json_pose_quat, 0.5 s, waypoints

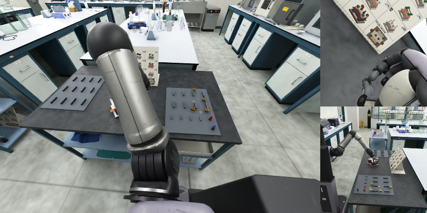R 191 -621 117, 0 -1 -100, -5 -100 1, 5, tips 14 24 91, 16 47 93, 6 37 56, -8 35 49. Base. Head -86 49. Camera 56 -80 605, 5 -66 -75, -100 -7 0
{"arm": {"position": [0.191, -0.621, 0.117], "rotation": [0.004, 1.000, -0.026, -0.001], "gripper": 0.005, "thumb": [0.014, 0.024, 0.091], "index": [0.016, 0.047, 0.093], "middle": [0.006, 0.037, 0.056], "ring": [-0.008, 0.035, 0.049]}, "base": [0.000, 0.000, 0.000], "head": [-1.499, 0.852]}

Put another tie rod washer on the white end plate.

{"arm": {"position": [0.320, -0.629, 0.113], "rotation": [0.001, 0.999, -0.036, -0.001], "gripper": 0.000, "thumb": [0.014, 0.026, 0.090], "index": [0.016, 0.041, 0.090]}, "head": [-1.498, 0.851]}
